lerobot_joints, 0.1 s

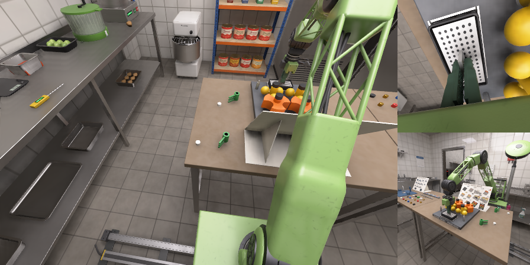R joints 11 43 86 0 51 79, 932 -171 68, 0 0 -100, -100 0 0, 5. Torso joints 565. Base. Camera 16 205 622, 64 9 -77, 13 -99 0
{"j1.pos": 11.1, "j2.pos": 42.7, "j3.pos": 86.1, "j4.pos": 0.0, "j5.pos": 51.2, "j6.pos": 78.8, "grip.pos": 5, "t1.pos": 565.4, "forward.pos": 0.0, "left.pos": 0.0, "turn_left.pos": 0.0}

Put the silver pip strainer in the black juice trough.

{"j1.pos": 11.1, "j2.pos": 43.1, "j3.pos": 86.6, "j4.pos": 0.0, "j5.pos": 50.3, "j6.pos": 78.8, "grip.pos": 0, "t1.pos": 565.4, "forward.pos": 0.1, "left.pos": 0.0, "turn_left.pos": 0.0}
